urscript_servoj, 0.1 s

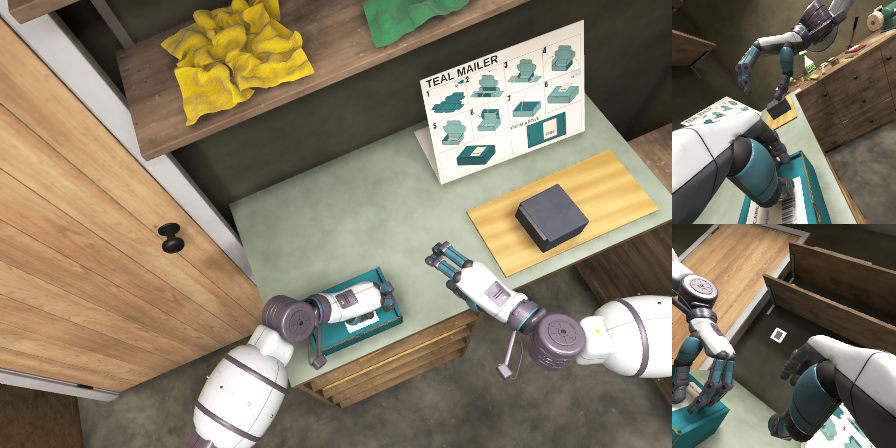R joints 71 53 -70 136 -15 -53 78, 642 -32 200, 67 31 -68, 61 29 74, 59, tips 21 18 153, 30 98 154, 5 98 154. L joints 79 57 -67 107 107 -48 -46, 645 128 88, 4 -26 -96, -19 94 -26, 22, tips 21 -38 152, 30 -80 155, 6 -81 154. Torso joints 485. Base. Camera 335 148 1200, 44 0 -90, -29 -95 -15
servoj([1.2325, 0.9284, -1.2243, 2.3693, -0.2645, -0.9231, 1.3535]) # right
rq_move(128) # right
set_thumb([0.021, 0.018, 0.153]) # right
set_index([0.030, 0.098, 0.154]) # right
set_middle([0.005, 0.098, 0.154]) # right
servoj([1.3836, 0.9971, -1.1745, 1.8674, 1.8704, -0.8374, -0.7993]) # left
rq_move(208) # left
set_thumb([0.021, -0.038, 0.152]) # left
set_index([0.030, -0.080, 0.155]) # left
set_middle([0.006, -0.081, 0.154]) # left
set_torso([0.485])
set_base([0.000, 0.000, 0.0000])

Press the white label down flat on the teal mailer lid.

servoj([1.2332, 0.9279, -1.2243, 2.3701, -0.2642, -0.9240, 1.3527]) # right
servoj([1.4022, 0.9749, -1.1606, 1.8316, 1.8885, -0.8627, -0.8082]) # left
rq_move(199) # left
set_thumb([0.022, -0.034, 0.153]) # left
set_index([0.030, -0.081, 0.154]) # left
set_base([0.000, 0.000, -0.0001])
